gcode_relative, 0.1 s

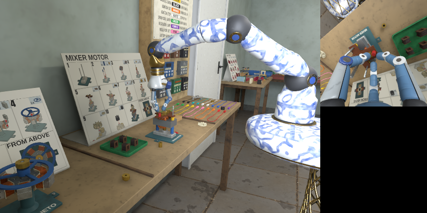R 584 184 154, -5 -6 -100, 87 48 -8, 18, tips 0 -17 146, 14 8 146, -15 9 147. Base. Camera 94 1051 412, 47 -85 -25, -87 -49 3

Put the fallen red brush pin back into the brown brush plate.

G91 G1 X0.0 Y0.1 Z1.9 A0.0 B0.0 C0.0 S17.9
